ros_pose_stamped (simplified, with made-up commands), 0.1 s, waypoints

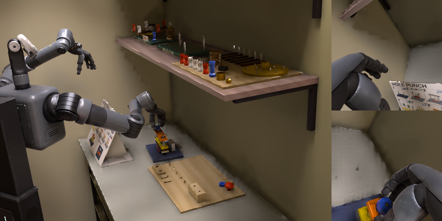R 715 -240 963, 0 0 -100, 99 -11 0, 37, tips 17 20 124, 26 74 124, 6 73 124, -13 40 66. L 555 88 1313, 0 0 -100, -100 0 0, 96, tips 17 13 122, 29 -106 123, 6 -107 125, -18 -107 121. Base. Camera -1045 -1360 1779, 81 49 -33, 49 -87 -7
right_pose: {position: {x: 0.7155, y: -0.2402, z: 0.9630}, orientation: {x: 0.745, y: 0.667, z: -0.001, w: 0.001}}
right_gripper: {position: 0.0371}
right_thumb: {thumb_x: 0.0170, thumb_y: 0.0199, thumb_z: 0.1238}
right_index: {index_x: 0.0260, index_y: 0.0736, index_z: 0.1244}
right_middle: {middle_x: 0.0056, middle_y: 0.0733, middle_z: 0.1245}
right_ring: {ring_x: -0.0131, ring_y: 0.0403, ring_z: 0.0662}
left_pose: {position: {x: 0.5552, y: 0.0878, z: 1.3128}, orientation: {x: 0.707, y: -0.707, z: 0.000, w: 0.001}}
left_gripper: {position: 0.0960}
left_thumb: {thumb_x: 0.0169, thumb_y: 0.0127, thumb_z: 0.1219}
left_index: {index_x: 0.0291, index_y: -0.1060, index_z: 0.1235}
left_middle: {middle_x: 0.0056, middle_y: -0.1069, middle_z: 0.1246}
left_ring: {ring_x: -0.0180, ring_y: -0.1070, ring_z: 0.1210}
base: {forward: 0.0000, left: 0.0000, turn_left: 0.000}

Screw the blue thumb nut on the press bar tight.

right_pose: {position: {x: 0.7177, y: -0.2394, z: 0.9627}, orientation: {x: 0.740, y: 0.673, z: -0.001, w: 0.000}}
right_gripper: {position: 0.0375}
right_thumb: {thumb_x: 0.0172, thumb_y: 0.0190, thumb_z: 0.1238}
right_index: {index_x: 0.0264, index_y: 0.0737, index_z: 0.1244}
right_middle: {middle_x: 0.0056, middle_y: 0.0728, middle_z: 0.1244}
right_ring: {ring_x: -0.0133, ring_y: 0.0405, ring_z: 0.0658}
left_pose: {position: {x: 0.5551, y: 0.0877, z: 1.3128}, orientation: {x: 0.707, y: -0.707, z: 0.004, w: -0.006}}
base: {forward: 0.0000, left: 0.0000, turn_left: -0.001}
